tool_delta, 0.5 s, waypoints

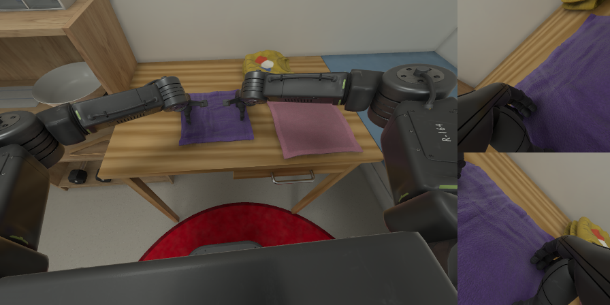R 42 470 482, -1 100 2, -15 -2 99, 55, tips 14 5 104, 18 73 105, 3 72 106, -11 73 102, -23 75 91. L -145 470 464, 0 100 2, 13 2 -99, 55, tips 13 -6 104, 18 -73 105, 4 -73 105, -11 -74 102, -23 -72 93. Base. Head -6 57. Camera 1264, 0 84 54, 100 0 0

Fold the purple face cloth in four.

R496499502500500500501t498499500i499500500m500501499r500500500l500500500 L495500503500500500499t498500501i500499500m500500500r500501500l500497499 B500500500 E500499
